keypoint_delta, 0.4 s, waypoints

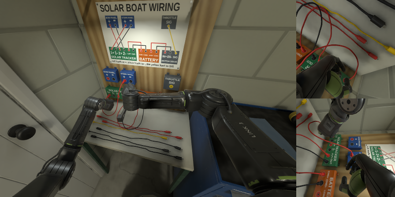R -81 361 477, 37 63 68, -78 -19 60, 11, tips 18 29 106, 17 65 108, 6 44 74, -10 40 66, -21 39 59. L -316 483 533, -55 32 77, -69 -70 -20, 11, tips 18 -28 106, 18 -65 108, 6 -44 74, -10 -41 65, -22 -39 59. Base. Head -2 39. Camera 585, 0 63 77, 100 0 0

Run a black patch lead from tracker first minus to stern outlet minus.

R556557456554504427569508452t500500499i500500500m500500500r500500499l500500500 L516510469461522448462508469t500500500m500500500r500500500l500500500 B500500500 E500500
